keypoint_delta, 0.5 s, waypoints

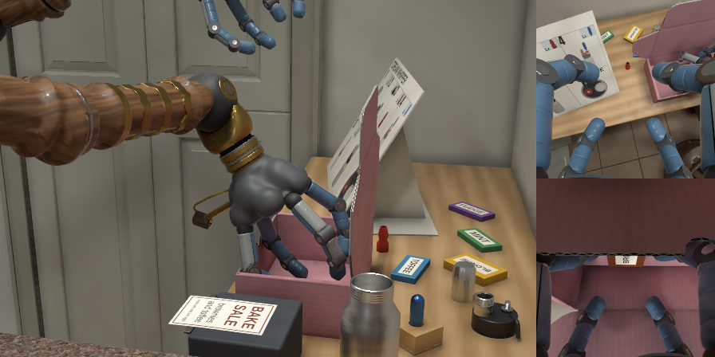R 67 433 945, 53 84 -12, 73 -39 56, 88, tips 0 -55 179, 55 1 179, 0 53 178, -53 0 178. L 6 124 1253, 63 71 -30, 15 -50 -86, 90, tips 0 55 179, 55 0 178, 0 -54 178, -54 0 178. Base. Camera 494, 0 30 95, 100 0 0

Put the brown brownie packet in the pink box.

R473498507496501497503497502t500500501i500500500m500501500r499500500 L501500500499501501498500501t500500500i500500500m500500500r500500500
